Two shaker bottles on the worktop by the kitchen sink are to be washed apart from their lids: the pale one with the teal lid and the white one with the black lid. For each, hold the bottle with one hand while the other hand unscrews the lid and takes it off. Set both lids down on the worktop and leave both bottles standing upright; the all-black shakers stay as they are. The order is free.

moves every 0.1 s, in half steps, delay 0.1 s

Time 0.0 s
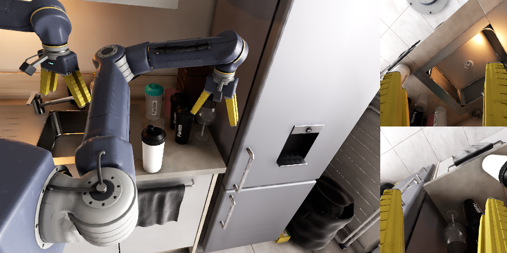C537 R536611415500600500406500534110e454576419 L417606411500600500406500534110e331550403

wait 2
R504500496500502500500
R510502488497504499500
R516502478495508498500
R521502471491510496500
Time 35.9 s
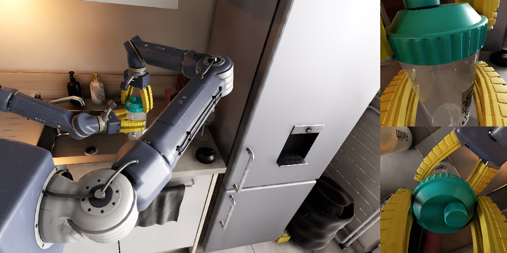C537 R463637461500600500405500532086e528569406 L464654462580515558559500419080e339611415

R498488501500462500500
R498488501500468500500
R499490498500474500500
R499492498499484498500
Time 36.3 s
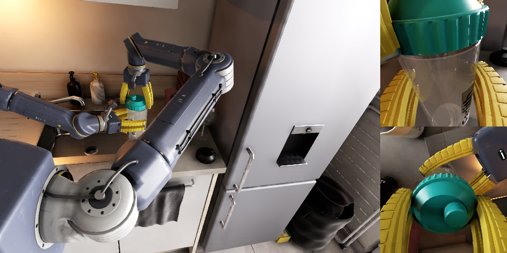C537 R462634461500600500400500508086e528566405 L464654462580516558559500419080e339610415

R500496500
hold
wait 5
R500502500
hold
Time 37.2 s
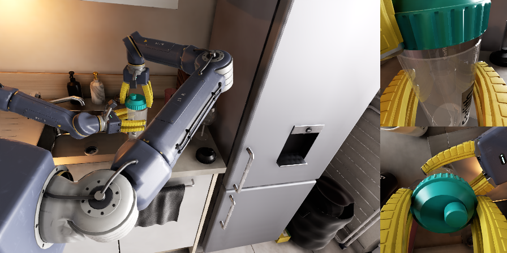C537 R462633461500600500400500505086e527566405 L464654462580516558559500419080e339610415

hold
hold
R502492499 L497500513500498500500
R504482500 L495500530500496500500
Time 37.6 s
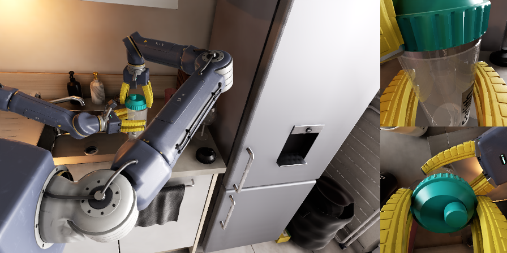C537 R463633461500600500400500505086e527565405 L464654463579516559559500420080e339610415

R516474496 L492500551500492500500
R532472493500504500500 L491500572500488500500
R556478487500508500500 L493500589500486500500
R574490483500508500500 L495500597500484500500e538500505
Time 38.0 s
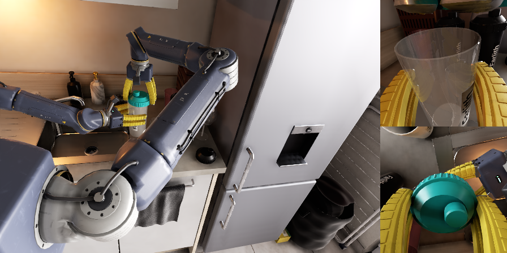C537 R469628459500600500400500508086e533563401 L463654477575516564565500424080e342611415

R588508478500510500500 L503500599500480500500e555498506
R595522474500512500500 L510498600500478500500e568500506
R590542470500512500500 L522500596500478500500e584504502
R579560466500510500500 L532500594500476500500
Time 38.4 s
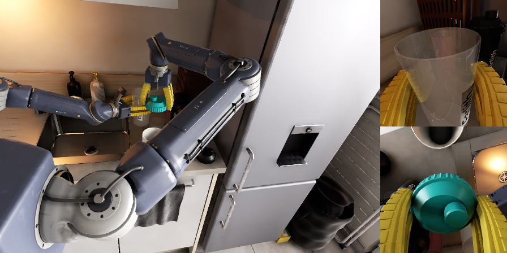C537 R489632454500600500401500516086e548566391 L465654499565516574575500434080e356612416

R568572466499508498500 L539506586500474500500
R559580466497508499500 L542512578501476502500
R551586468500508500500 L535522561501480502500
R545590470501506502500 L527526540500486500500
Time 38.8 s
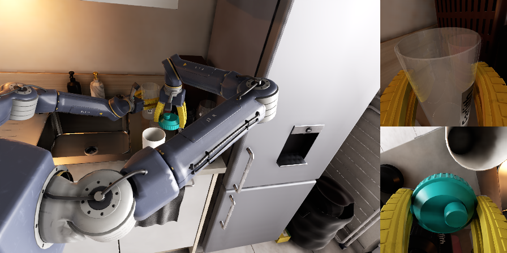C537 R502650446500600500402501522086e558576383 L473657515553516583585500447080e381617413

R541590470500506500500 L514524520500492500500
R536594473500506500500 L505516509500496500500
R523598484500506500500 L501510502500498500500
R512596492 L500506500500498500523
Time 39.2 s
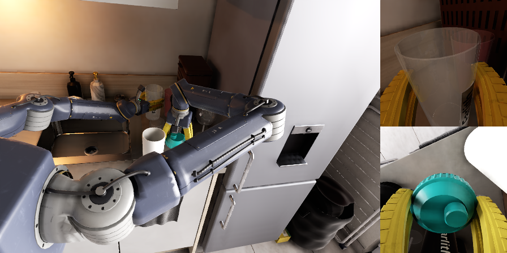C537 R509670441500600499404500526086e564587379 L475660518550516585587500450080e388622410

R504582498502502499500 L501504502
R501566497503502501500 L500502500
R500544500
R500524500
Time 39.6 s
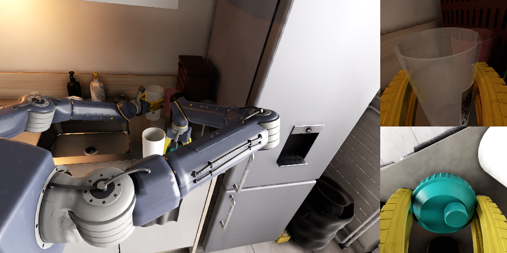C537 R510685441500600500404500528086e563594381 L475661518549516586587500450080e389622410

R500510500
R502506499500500500513
R500504500
R500502500
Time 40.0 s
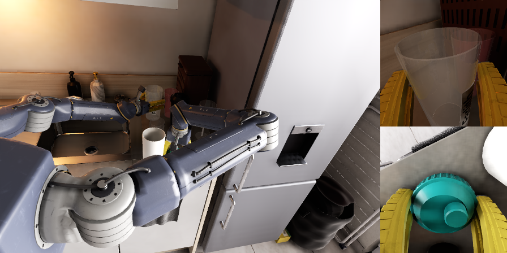C537 R510686441500600500404500528086e563595381 L475661518549516586587500450106e389622410

hold
hold
hold
hold
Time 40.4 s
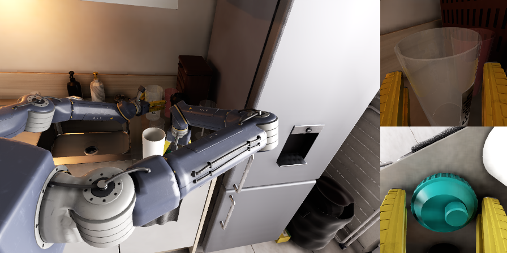C537 R510687441500600500404500528102e563595381 L475661518549516586587500450106e389622410

hold
R500486500 L495498489
R500468500 L486496476
R498442501 L471492456502502499500
R500420500 L461488437
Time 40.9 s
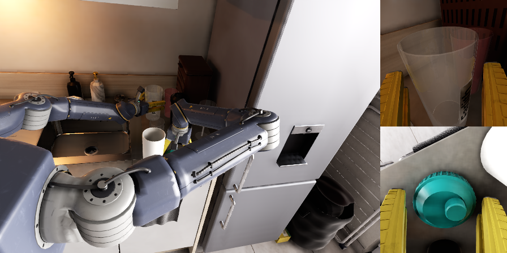C537 R510682441500600500404500528102e564592380 L473661515549516586587500450106e379620413

R500404500 L451484422504504498500e389476520
R500398500 L448482414505506497500
R500394500 L445482418507506496500
R497392499 L449486425506506495500
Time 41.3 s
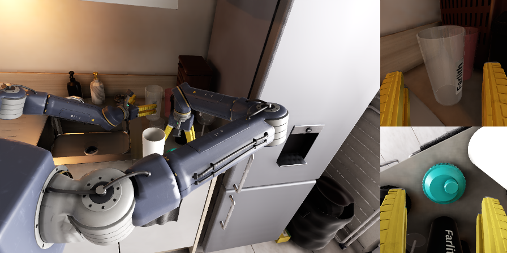C537 R510661441500600501404499528102e566583376 L462657498551513585586500448106e356617415

R498392501 L461488446506506495500
R501394502 L476494465505506497500
R500400500 L489498483
R500408500
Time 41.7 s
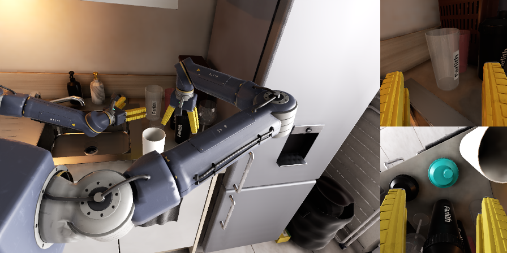C537 R510638441500600501404499528102e565572374 L454655487555508583584500445106e345618415

R500430500
R500454500
R500478500
hold
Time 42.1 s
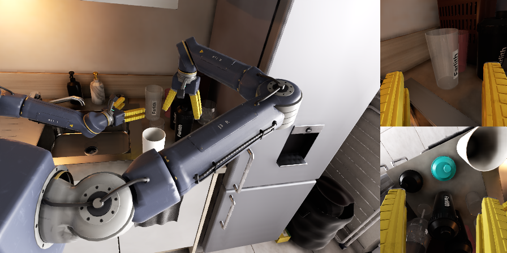C537 R510624441500600501404500528102e564567373 L454655487555508583583500445106e345618414

hold
hold
hold
hold
hold
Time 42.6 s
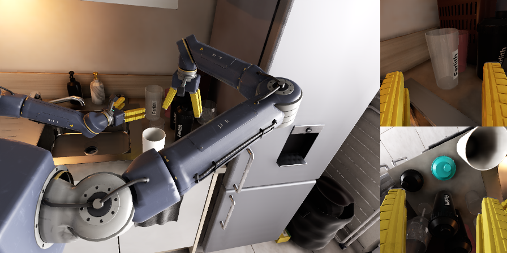C537 R510624441500600500404500528102e564567373 L454655487555508583583500445106e345618414

hold
hold
hold
hold
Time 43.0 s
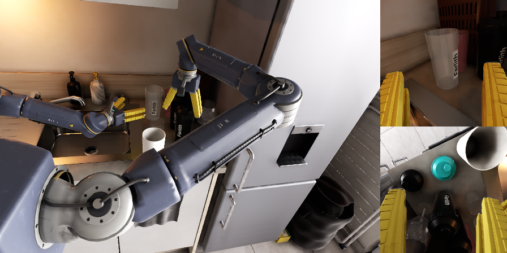C537 R510624441500600500404500528102e564567373 L454655487555508583583500445106e345618414

hold
hold
hold
hold
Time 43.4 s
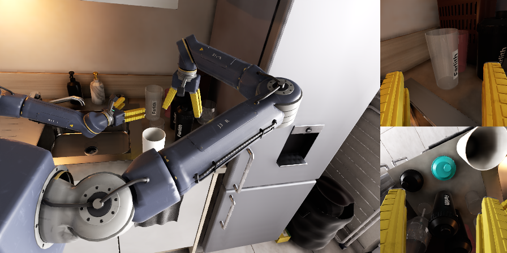C537 R510624441500600500404500528102e564567373 L454655487555508583583500445106e345618414

hold
hold
hold
hold
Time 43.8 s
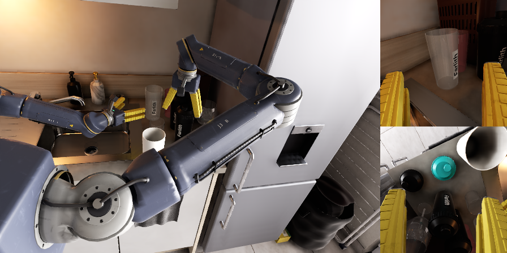C537 R510624441500600500404500528102e564567373 L454655487555508583583500445106e345618414

done
